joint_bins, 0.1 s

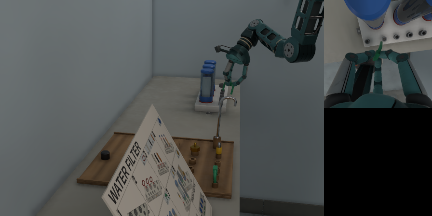R joints 44 7 99 50 -107 83, 400 -159 120, 21 4 -98, -41 -90 -12, 10, tips 0 -15 152, 10 6 150, -11 6 151. Torso joints 819. Base. Camera -17 1489 554, 38 -87 -31, -91 -41 1

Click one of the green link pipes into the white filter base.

134 134 122 130 137 144 0 128 124 133 130 131 130 124 131 132 128 128 128 128
